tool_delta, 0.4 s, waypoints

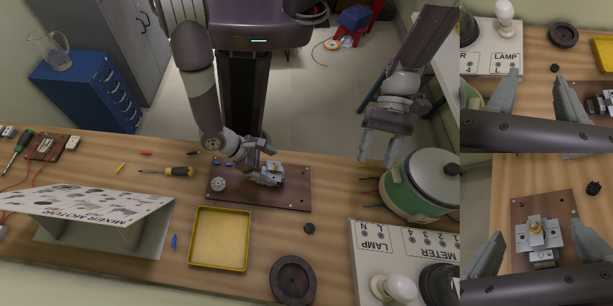R 101 622 307, 74 67 -8, -12 1 -99, 92. L 340 512 266, -24 62 -74, -95 1 31, 50. Base. Camera 738, -3 87 50, 100 4 0

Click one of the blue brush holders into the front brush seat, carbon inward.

R497500521500499500500 L500501500 B500500500
